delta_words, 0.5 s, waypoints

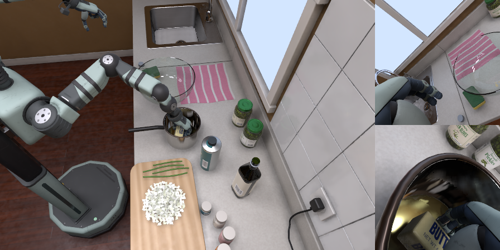R -26 921 631, -28 96 4, 95 29 -11, 35, tips 13 15 105, 18 62 105, 3 62 105, -11 62 102. L -385 578 928, 0 100 0, -88 0 -47, 60, tips 13 -3 104, 20 -76 106, 5 -76 106, -8 -34 55. Camera 965, 1 81 58, 100 -1 0

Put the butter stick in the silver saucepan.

R down 11 tipaway 0 close 15t500508499i500496500m500499500r500499500 L right 0 tipaway 0 close 1t500500500i500499500m500500500r500500500
